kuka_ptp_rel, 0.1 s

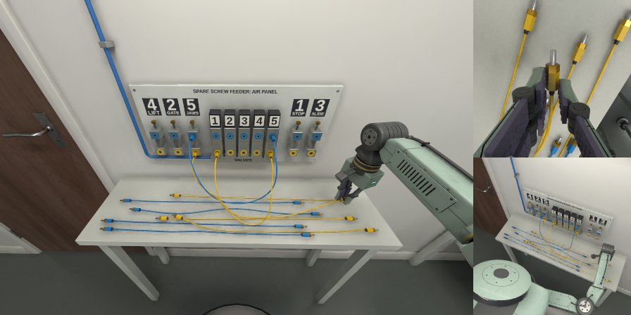R joints 90 98 -83 95 97 -93 76, 631 -363 89, 5 -2 -100, -95 -32 -4, 12. Torso joints 598. Base. Head 0 38. Camera 242 0 560, 79 0 -61, 0 -100 0

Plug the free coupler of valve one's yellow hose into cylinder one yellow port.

PTP_REL {A1 0.54, A2 0.59, A3 2.62, A4 1.24, A5 2.04, A6 -1.37, A7 -5.65}
GRIP(0.0)
